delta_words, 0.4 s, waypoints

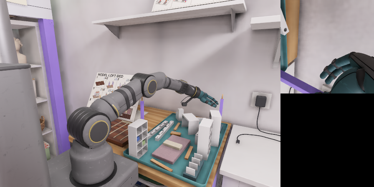R 403 307 885, 72 50 -48, 56 0 83, 25, tips 12 21 105, 20 58 105, 6 58 105. Base. Camera 438, 0 26 97, 100 2 0

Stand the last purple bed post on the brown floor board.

R right 25 down 18 near 17 ccw 1t500501500 B500500500
